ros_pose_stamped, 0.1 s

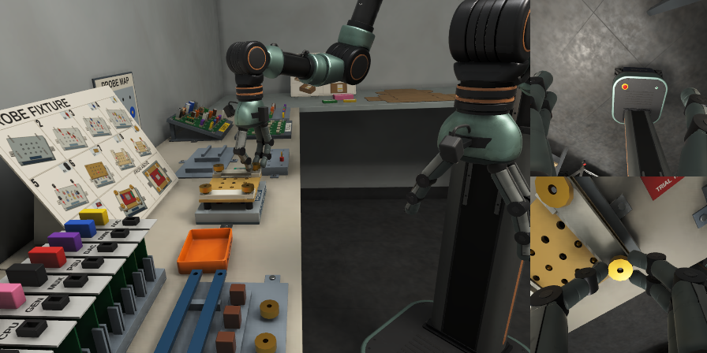R 472 -304 83, 0 0 -100, -97 -24 0, 20, tips 0 -19 145, 12 17 147, -12 18 147. L 484 183 114, 0 0 -100, 0 -100 0, 126, tips 0 75 145, 12 -74 147, -12 -74 147. Base. Camera 941 367 348, -56 -75 -35, -79 61 -5
right_pose: {position: {x: 0.4716, y: -0.3037, z: 0.0833}, orientation: {x: -0.787, y: 0.617, z: 0.002, w: 0.001}}
right_gripper: {position: 0.0195}
right_thumb: {thumb_x: 0.0000, thumb_y: -0.0189, thumb_z: 0.1455}
right_index: {index_x: 0.0115, index_y: 0.0173, index_z: 0.1469}
right_middle: {middle_x: -0.0115, middle_y: 0.0182, middle_z: 0.1469}
left_pose: {position: {x: 0.4840, y: 0.1828, z: 0.1141}, orientation: {x: -1.000, y: 0.000, z: 0.001, w: 0.000}}
left_gripper: {position: 0.1261}
left_thumb: {thumb_x: 0.0000, thumb_y: 0.0752, thumb_z: 0.1454}
left_index: {index_x: 0.0115, index_y: -0.0741, index_z: 0.1465}
left_middle: {middle_x: -0.0115, middle_y: -0.0741, middle_z: 0.1465}
base: {forward: 0.0000, left: 0.0000, turn_left: 0.000}

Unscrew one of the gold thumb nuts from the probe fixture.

right_pose: {position: {x: 0.4713, y: -0.3028, z: 0.0832}, orientation: {x: -0.861, y: 0.509, z: -0.001, w: 0.000}}
right_gripper: {position: 0.0012}
right_thumb: {thumb_x: 0.0000, thumb_y: -0.0079, thumb_z: 0.1415}
right_index: {index_x: 0.0115, index_y: 0.0093, index_z: 0.1438}
right_middle: {middle_x: -0.0115, middle_y: 0.0092, middle_z: 0.1439}
left_pose: {position: {x: 0.4840, y: 0.1831, z: 0.1140}, orientation: {x: -1.000, y: 0.000, z: 0.000, w: 0.000}}
base: {forward: 0.0000, left: -0.0001, turn_left: 0.000}
